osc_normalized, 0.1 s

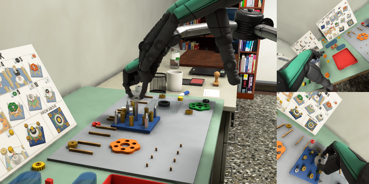R 622 -223 113, -1 0 -100, 99 -14 -1, 14, tips 15 25 124, 15 62 125, 7 45 63, -10 43 56, -22 42 51. L 423 292 307, 0 0 -100, -100 0 0, 96, tips 15 12 123, 21 -106 124, 4 -106 125, -13 -107 122, -28 -104 102. Base. Camera 401 732 408, 21 -94 -28, -98 -22 1

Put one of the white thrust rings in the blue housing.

[0.000, 0.002, -0.013, 0.002, -0.007, 0.000, 1.00, 0.000, 0.000, 0.000, 0.000, 0.000, 0.000, 0.000, 0.000, 0.000, 0.000, 0.000, 0.000, 0.000, 0.000, 0.000, 0.000, 0.000, 0.000, 0.000, 0.000, 0.000, -1.00, 0.000, 0.000, 0.000, 0.000, 0.000, 0.000, 0.000, 0.000, 0.000, 0.000, 0.000, 0.000, 0.000, 0.000, 0.000, 0.000, 0.000, 0.000]
